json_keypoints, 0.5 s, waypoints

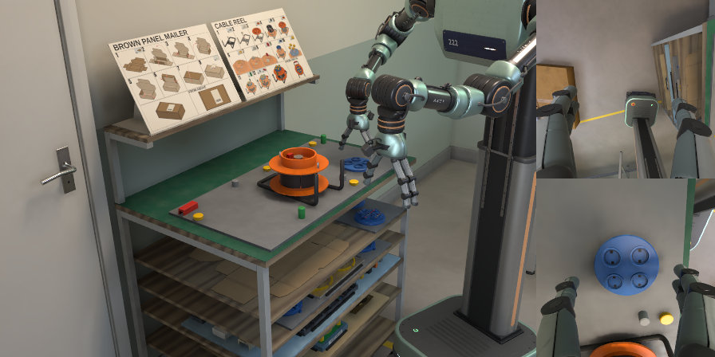R 220 -398 74, -1 0 -100, -23 97 0, 126, tips 0 -75 146, 12 74 147, -12 75 146. L 657 236 269, 0 0 -100, 0 -100 0, 126, tips 0 75 145, 12 -74 147, -12 -74 147. Base. Camera 1536 1170 853, -47 -79 -40, -85 52 -4
{"right": {"points": [221.0, -397.7, 193.5, 236.8, -468.7, 73.3, 203.8, -326.4, 73.7], "thumb": [0.0, -74.9, 145.8], "index": [11.5, 73.7, 146.5], "middle": [-11.5, 74.6, 146.4]}, "left": {"points": [657.0, 236.0, 389.4, 656.8, 163.2, 269.2, 656.7, 309.3, 269.5], "thumb": [0.0, 75.1, 145.4], "index": [11.5, -74.1, 146.5], "middle": [-11.5, -74.1, 146.5]}, "base": [0.0, 0.0, 0.000]}

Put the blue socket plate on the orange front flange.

{"right": {"points": [221.5, -397.1, 148.8, 238.1, -468.5, 29.0, 205.1, -326.2, 28.7], "thumb": [0.0, -74.8, 145.9], "index": [11.5, 74.1, 146.3], "middle": [-11.5, 74.5, 146.5]}, "left": {"points": [657.0, 236.1, 389.1, 656.8, 163.2, 269.1, 656.7, 309.3, 269.2]}, "base": [-0.1, 0.0, 0.000]}
